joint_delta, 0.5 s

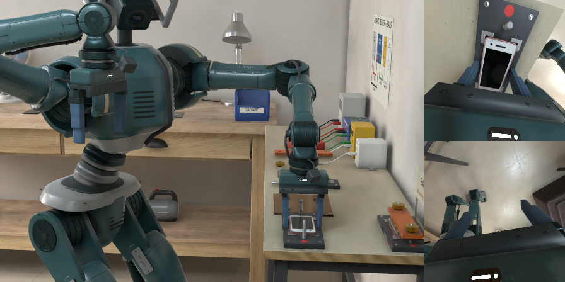R joints 35 115 -9 124 -57 100 -153, 262 -392 1096, 0 0 -100, 0 -100 0, 110. L joints 92 18 -109 84 -87 72 0, 492 59 828, 1 0 -100, -91 -42 -1, 66. Torso joints 347. Base. Camera 1087 -1417 1362, -48 85 -21, 87 50 1

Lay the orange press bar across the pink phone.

R498501505500502501501500 L590557524570560558525500 T499 B500500500
